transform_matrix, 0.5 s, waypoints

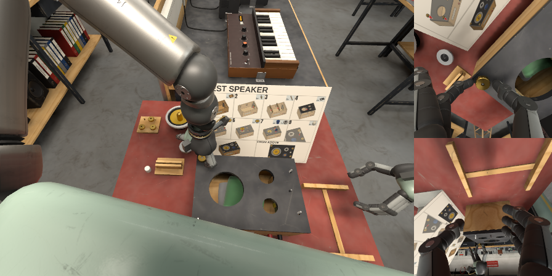R 363 -371 963, -6 57 -82, -99 -11 0, 70, tips 0 -45 145, 23 44 147, 0 43 147, -23 43 147. L 360 87 963, 0 1 -100, -65 -76 0, 34, tips 0 27 145, 23 -99 132, 0 -25 147, -23 -102 130. Base. Camera 121 13 1474, 52 12 -85, 23 -97 0
right matrix: 0.096 -0.994 -0.061 0.363 -0.815 -0.114 0.569 -0.371 -0.572 -0.005 -0.820 0.963; gripper: 0.070; thumb: 0.000 -0.045 0.145; index: 0.023 0.044 0.147; middle: 0.000 0.043 0.147; ring: -0.023 0.043 0.147
left matrix: 0.760 -0.650 -0.002 0.360 -0.650 -0.760 0.005 0.087 -0.005 -0.002 -1.000 0.963; gripper: 0.034; thumb: 0.000 0.027 0.145; index: 0.023 -0.099 0.132; middle: 0.000 -0.025 0.147; ring: -0.023 -0.102 0.130
base: 0.000 0.000 0.000

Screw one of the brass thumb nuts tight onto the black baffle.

right matrix: 0.096 -0.994 -0.061 0.363 -0.815 -0.114 0.568 -0.370 -0.571 -0.005 -0.821 0.964; gripper: 0.071; index: 0.023 0.043 0.147; ring: -0.023 0.044 0.147
left matrix: 0.924 0.383 -0.005 0.360 0.383 -0.924 0.006 0.088 -0.003 -0.007 -1.000 0.963; thumb: 0.000 0.026 0.145; index: 0.023 -0.103 0.129
